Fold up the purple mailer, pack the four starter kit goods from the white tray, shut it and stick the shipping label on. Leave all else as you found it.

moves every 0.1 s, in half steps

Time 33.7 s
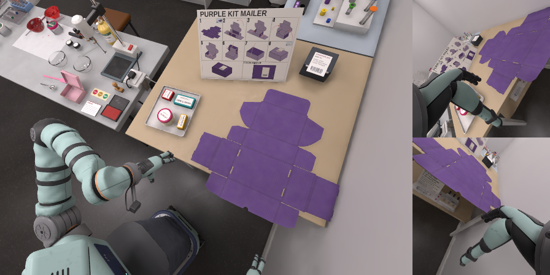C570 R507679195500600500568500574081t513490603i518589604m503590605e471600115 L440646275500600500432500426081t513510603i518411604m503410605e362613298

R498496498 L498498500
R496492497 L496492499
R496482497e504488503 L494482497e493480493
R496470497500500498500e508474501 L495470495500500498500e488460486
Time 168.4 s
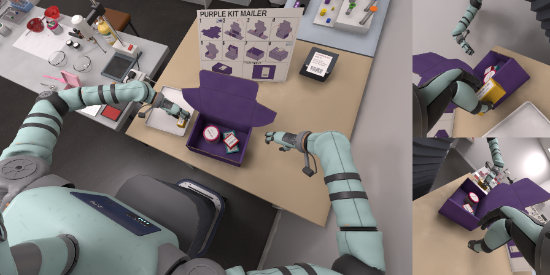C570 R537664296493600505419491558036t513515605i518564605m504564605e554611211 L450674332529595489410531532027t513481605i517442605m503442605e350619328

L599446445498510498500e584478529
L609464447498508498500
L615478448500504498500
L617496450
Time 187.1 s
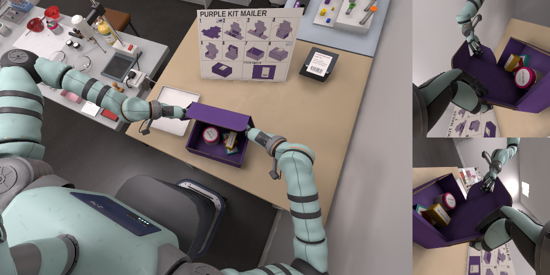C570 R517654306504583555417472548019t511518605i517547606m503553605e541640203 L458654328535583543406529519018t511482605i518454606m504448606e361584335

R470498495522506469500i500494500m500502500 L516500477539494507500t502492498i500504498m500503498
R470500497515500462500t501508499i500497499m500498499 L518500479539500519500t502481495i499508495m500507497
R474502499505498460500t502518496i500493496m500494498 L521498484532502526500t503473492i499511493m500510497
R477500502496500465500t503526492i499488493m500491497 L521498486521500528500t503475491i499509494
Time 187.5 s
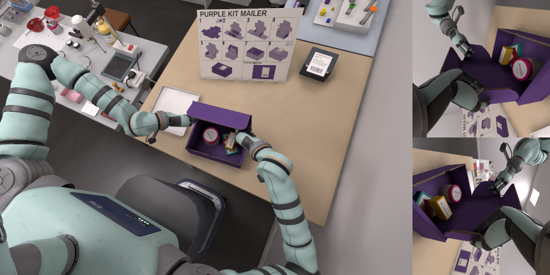C570 R512655306526574562412492547007t512525604i517539604m503551604e538644202 L462654325523574563403510523000t513471603i518462602m504455603e375583336

R483498503496504479500t503524491i499489492 L514498490513498521500t502481493i499508496m500505498
R489496502497506491500t502519493i499490495m500494498 L507498493506496509500i498510495m500504499
R490496498 L503498496504496503500i498512495
R492498497500500498500i498488495m500497500 L500498498t502481492i499514494
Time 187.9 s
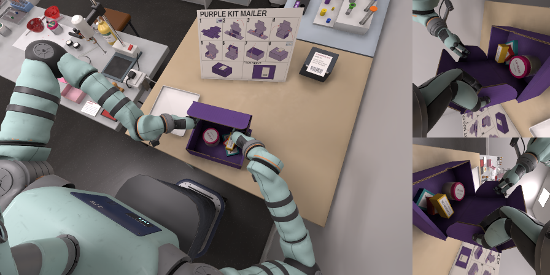C570 R510655306533573560413498550000t513530603i518540604m503544602e538644205 L464655324516573566402503521000t513471603i517461603m503458603e384580335

R496498497t502518493i498485493m500497500 L500498500502500500500m501503499
Rt502519493 L500498500t502479492
Rt502520492m501497499
Ri498485492
hold
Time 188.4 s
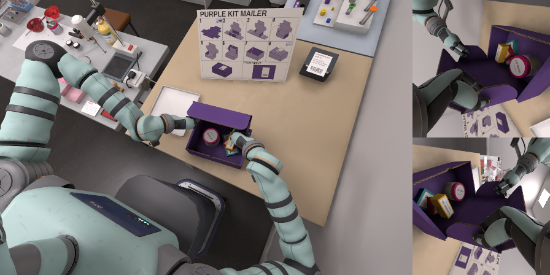C570 R510655306533572560413499549000t513529604i517539604m504542602e537644204 L464654324516573567402502521000t513471604i517462604m504459603e384580335

R495500495504500499500e491514496 L503500492504500499500
R492504488509500496500e481522482 L507504485509502496500
R486518475522500492500 L499516471524502492500e531548499
R482532464537498486500 L489530461539500487500e537586499
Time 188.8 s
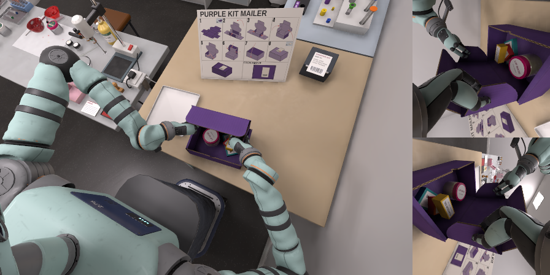C570 R508657303536563569413496549000t513529604i517539604m504541602e533649198 L464657320519562576402504522000t513471604i518462604m504460602e388585335

R483540458544498484500 L485538457544500484500t503479491i498514493m499501500e534614492
R484544463546500484500 L487542461546500484500e528622483
R489550472548500482500 L489548470548500482500e521622473
R491554482548500482500 L494552479548500482500e516612466
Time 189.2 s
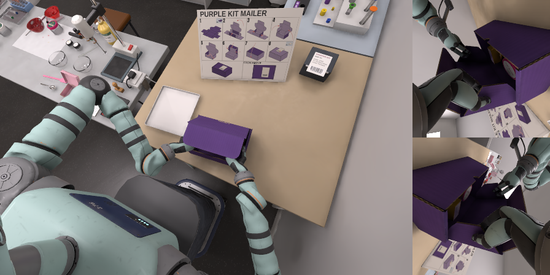C570 R506667296542530586412490546000t513529604i517539604m504541602e518655178 L461666313525530592403509524000t513471604i518462604m503460603e394611332

R497556495546500484500 L497554493546500484500e515594464
R503554507541500485500 L501550504541500485500e512572466
R505534515526500491500t502521491m499500500 L506530513526502491500
R506510521 L507508519t502479491i498515492
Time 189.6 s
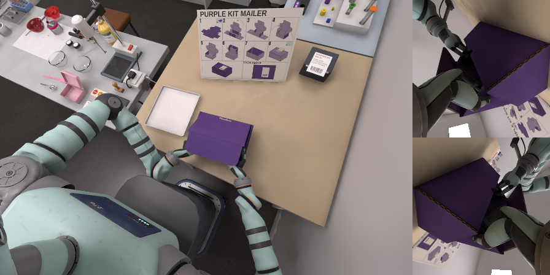C570 R507675298543504590411486543000t513529604i517539604m504541602e521654179 L462674314527504596404511526000t513471604i518462604m503460603e396626326

R504500521 L506498521
R504498521 L506496521
R502498513
hold
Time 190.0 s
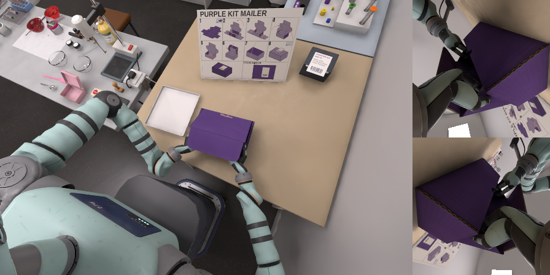C570 R508675301543504590411487543000t512529604i517539604m503541602e522654182 L463674318527504596404511527000t513471604i517462604m503460603e397624326

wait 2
Lt500489496i499508496m501500500
Lt499500500i500501500m500501500
Lt500501500i500499500m500499500
Ri498484491 Lt500501500i500498501m499498500
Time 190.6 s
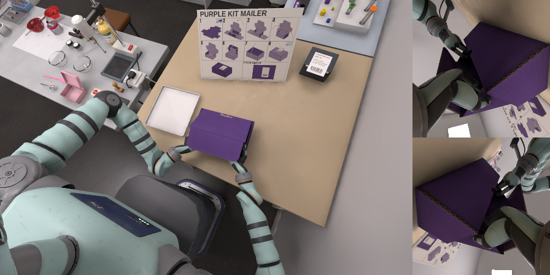C570 R508675301543505590411487543000t512529604i517539604m503541602e522654182 L463674318527504596404511527001t513474604i517461604m503460603e397624327

R498498502 Lt500501499i500497500m500496500
L495498495t500501499i500497500m500496500
L490498478t500506499i500487500m500489501
L482498462t500512500i500482502m500488502
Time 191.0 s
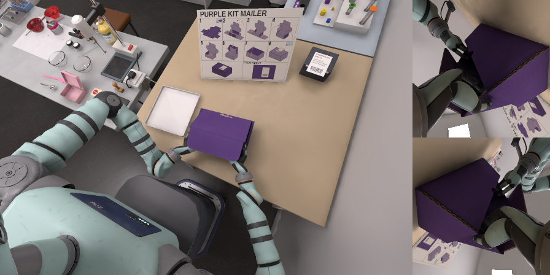C570 R508675302543505590411487543000t512529604i518539604m503541602e522654183 L463674316527504596404511527010t513478604i517457604m503454603e396625326

L474500455t500519500i500480501m500484502e492528488
L460502462498500498500t500521499i500478500m500483501e483526493
L430500493492496497500t500517500i500478499m500481501e448512509
L406496526483488495500t500514500i500479500m500479501e417496521
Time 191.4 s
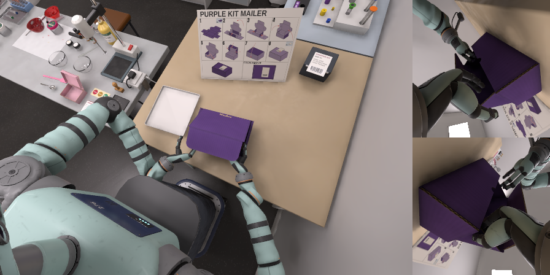C570 R508675301543505590411486543000t512529603i518539604m503542602e522655183 L453674310526507596404513525056t513500604i517430605m503433605e390630326

L420490549467474492500t500509500m500481500e413488521
L450488560451460491500t500504500e422486514
L478484563445452488500t500499500i500497499e440490507
L497482560444450486500i500498500e457494502
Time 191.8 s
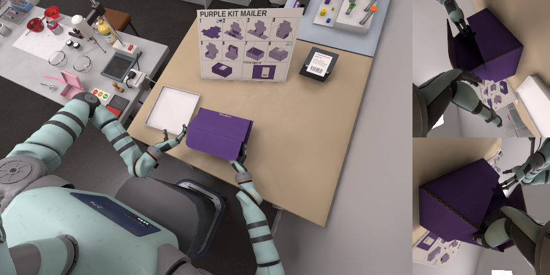C570 R508675302543505590411487543000t512529603i518539604m503542602e522655183 L440673322501539592403523492080t513508604i517416606m503415605e373627329

L510482559444452484500e473496501
L516482556444452484500e487494502
L521482553444454482500e497490504
L526480549443456479500e505484507
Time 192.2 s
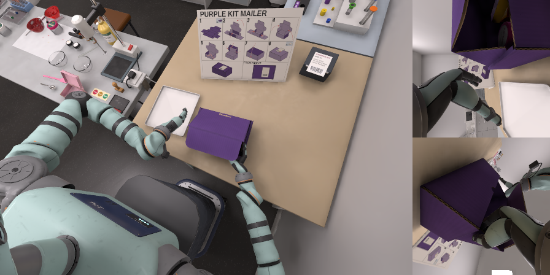C570 R508675302543505590411487543000t512529603i518539604m503542602e522654183 L443671334479575562417520447080t513507604i517414605m503415605e369625330

L530480548441458479500e510480510
L535482545441458479500e514478511
L537484541441460477500
L538488535441462477500
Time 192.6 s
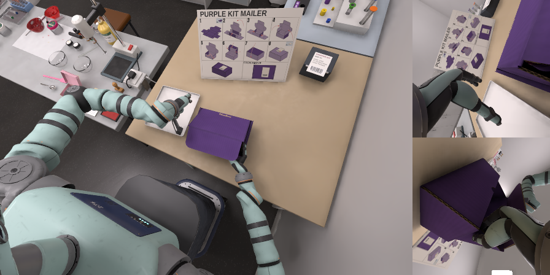C570 R508675302543505590411487543000t512529603i518539604m503542602e522655182 L451669343481597514442500419079t513506604i517414605m503415605e372621332

Rt504520492i498484491 L539492530440462475500
R498498500 L543496522440462475500t500501500
L547502513440462475500
L551510501440462473500
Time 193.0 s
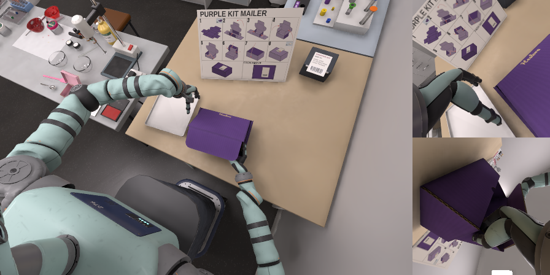C570 R508675302543505590411487543000t512529604i517539604m503542602e522655182 L462668346502593464465467412080t513507604i517414605m503415605e378621331

L555522486440464471500
L562534471443466469500
L567546453445468468500
L568552441452470471500
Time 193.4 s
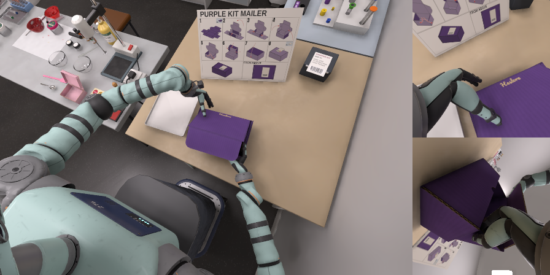C570 R508675302543505590411487543000t512529604i517538604m503542602e522655182 L478675339535564432476436427080t513507604i517414605m503415605e386631326

L548530460473482483500
L523504484
L515490495500500498500t499493502i500502500m500503500
L513488498t499492502i500503501
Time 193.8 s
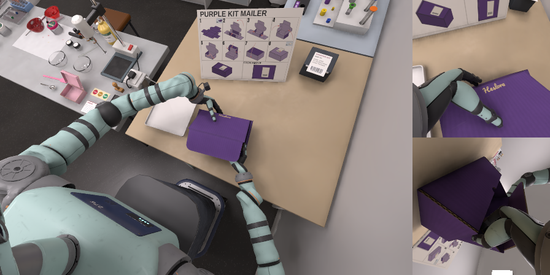C570 R508675301543505590411487543000t513529604i517538604m503542602e522655182 L486677335545552427476428434081t513509604i517415606m503415605e391635323

L506492499t499491502i500505501
Lt500491502i500505501m500502501
Lt500504499i500497499m500498500
hold
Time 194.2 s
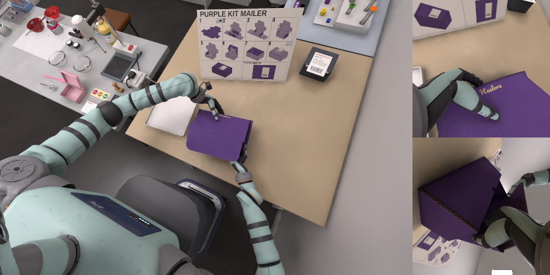C570 R508675301543505590411487543000t513529604i517538604m503542602e522655182 L487676335545552427476429434071t513501606i517420607m503417605e392634323

Lt499508498
Lt499504499
L496496499t500501500
hold
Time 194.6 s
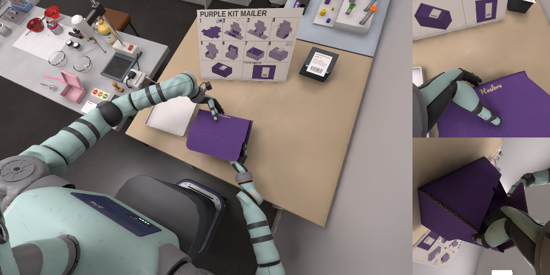C570 R508675301543505590411487543000t513529604i517538604m503542602e522655182 L487676335545552427476429434081t513508604i517415605m503415605e392634323

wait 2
Rt501511497i499491496
R498498498t501500500i500499500m500499500
Rt500499500i500501500m500501500
Rt500499500i500504501m500502500
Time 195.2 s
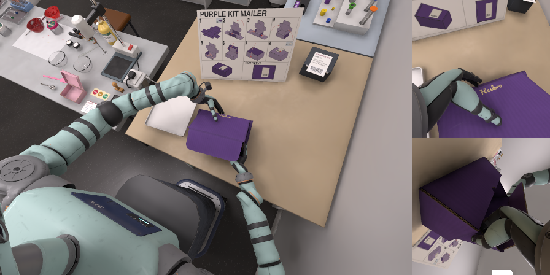C570 R508675301543505590411487543001t512527604i517539604m503542602e522654182 L487676335545552427476429434080t513507604i517415605m503415605e392634323

R498496498t500499499i500503500m500503500
R499496494t501499499i500506501m500504500
R492498478t501493500i501519501m500511502
R487498461t501487500i501526499m500513502
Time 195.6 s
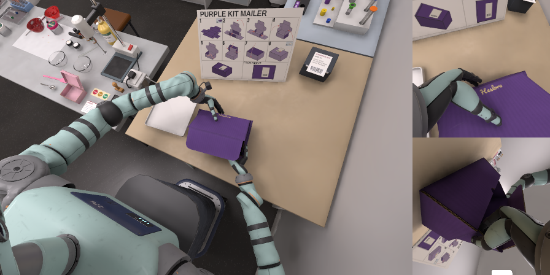C570 R508675300543505590411487543005t512525604i517540605m503545602e522654180 L487676335545552427476429434080t513507604i517415605m503415605e392634323

R491500450t500483500i500527498m500517502
R504500446498500502500t500483500i500521499m500518501
R543494453492500513500t500489501i500512501m500516501 Lt499499500
R576484463485502528500t500496501 L498498500
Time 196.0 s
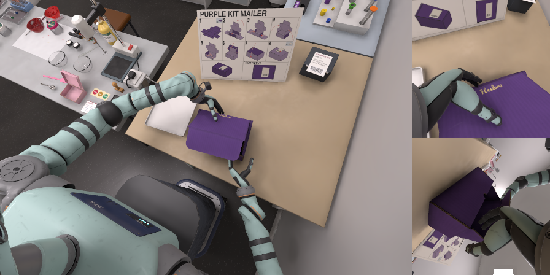C570 R511675288543510590412484544052t513506604i518572605m503568605e525647171 L487676335545552427476429434080t513507604i517415605m503415605e392634323

R572466472477506547500m500505500
R548450480472510562500t500501500
R521442486469510568500
R500438490469506568500
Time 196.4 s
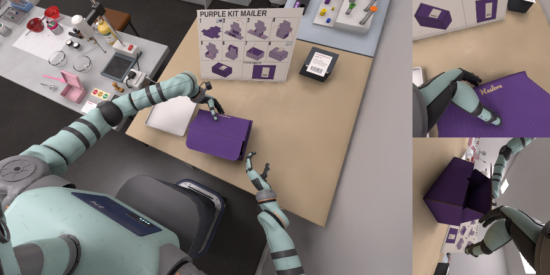C570 R523667283535546582427459555055t513505605i518574605m503573605e533633166 L487676335545552427476429434080t513508604i517415605m503415605e392634323

R477442494469500568500
R452448497469496568500e498506502 Lt499499500
R420460504470490566500
R393474507469486557500 Lt499498500
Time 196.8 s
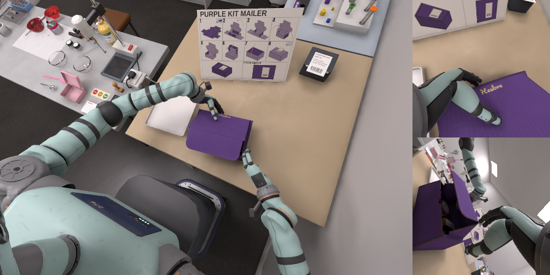C570 R512658282501574567452442565055t513505605i518574605m503573605e533633167 L487676335545552427476429434080t513508604i517415605m503415605e392634323

R378486510471484546500
R378498510477486535500e474570552
R406510513486490522500e467562545
R440520518494494511500e469548535
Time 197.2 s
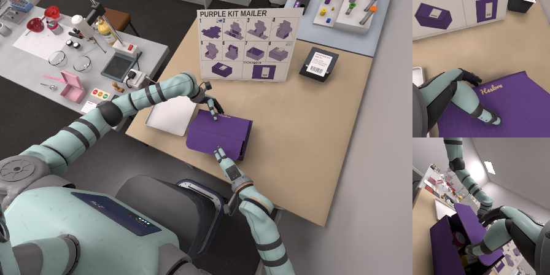C570 R487658284474581552461442572055t513505605i518574605m503573605e528647176 L487676335545552427476429434080t513507604i517415605m503415605e392634323

R456526518 Lt498498500
R467526516 Lt499497500
R480514511 Lt499496500
R491504503 Lt499495500
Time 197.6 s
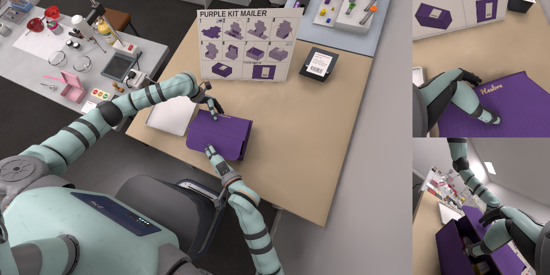C570 R480663288472581551462442572055t513505605i518574605m503573605e522654181 L487676335545552427476429434078t513506604i517415605m503415605e392634323

hold
Lt498497500
hold
hold
hold
Lt497498500
hold
hold
hold
hold
Lt497498500
hold
Lt496498500
hold
hold
hold
hold
hold
hold
hold
hold
hold
hold
Lt496498500
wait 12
